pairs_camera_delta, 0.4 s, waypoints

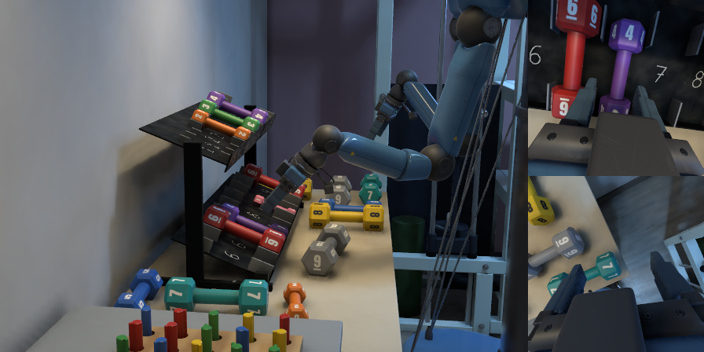R 401 -152 2536, -44 82 37, 40 -19 89, 94. L 13 72 1794, -65 72 25, 15 -20 97, 55. Base. Camera 587, 0 -98 -21

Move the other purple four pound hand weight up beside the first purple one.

R: position x=-1 y=+0 z=+0 | L: position x=+10 y=+0 z=+8 rotation rx=+0.3 ry=+0.0 rz=+0.2
